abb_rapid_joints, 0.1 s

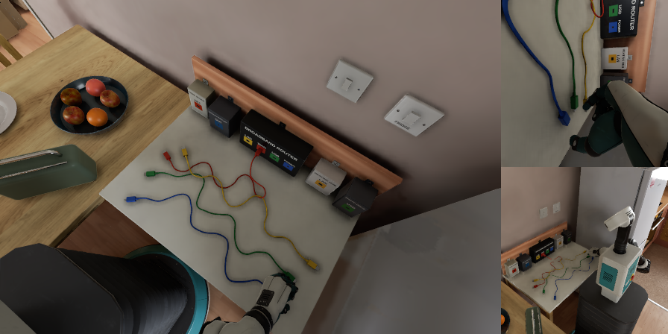R joints -27 39 121 -8 -47 -3, 371 -417 44, 28 -61 -74, 91 42 0, 30, tips 15 15 124, 15 78 125, 6 43 74, -10 40 66, -21 39 60. Torso joints 353. Base. Camera 326 -264 787, 38 17 -91, 55 -83 7
MoveAbsJ [-27.1,38.5,121.2,-7.6,-46.5,-3.0], vmax, fine, tool0;
g_MoveTo 30.4;
Set_thumb [15.0,15.2,124.5];
Set_index [14.9,78.1,125.1];
Set_middle [5.7,43.2,74.1];
Set_ring [-9.9,40.1,66.1];
Set_little [-21.4,39.0,59.6];
Set_torso [353.1];
Set_base [0.0,0.0,0.0];

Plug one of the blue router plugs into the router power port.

MoveAbsJ [-26.0,34.8,118.5,-8.3,-44.4,-6.0], vmax, fine, tool0;
g_MoveTo 23.4;
Set_thumb [15.0,20.2,124.5];
Set_index [14.9,73.1,125.1];
Set_middle [5.7,43.2,74.2];
Set_ring [-9.9,40.1,65.9];
Set_little [-20.7,39.1,59.1];
Set_base [0.1,0.0,0.0];
